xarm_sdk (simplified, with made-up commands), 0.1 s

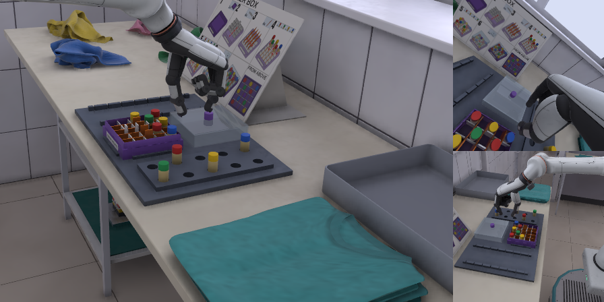R 681 22 968, 1 1 -100, 100 1 1, 25, tips 21 34 176, 22 99 178, 9 62 105, -14 57 94, -30 55 84. Base. Camera 138 -1096 1460, 44 79 -43, 88 -47 5
arm.set_servo_cartesian([681.0, 21.6, 968.3, 179.4, -0.8, 90.7])
arm.set_gripper_position(158)
arm.move_thumb(21.1, 33.9, 176.2)
arm.move_index(21.6, 99.1, 178.1)
arm.move_middle(8.9, 61.9, 105.5)
arm.move_ring(-13.9, 57.0, 93.6)
arm.move_little(-30.3, 55.5, 84.5)
base.move(0.0, 0.0, 0.0)

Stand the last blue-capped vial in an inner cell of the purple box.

arm.set_servo_cartesian([718.1, -15.3, 967.3, 178.3, -0.5, 90.4])
arm.set_gripper_position(156)
arm.move_thumb(21.3, 33.9, 176.2)
arm.move_index(20.9, 99.6, 178.0)
arm.move_middle(8.8, 62.0, 105.0)
arm.move_little(-29.7, 55.5, 85.0)
base.move(0.1, 0.2, 0.0)
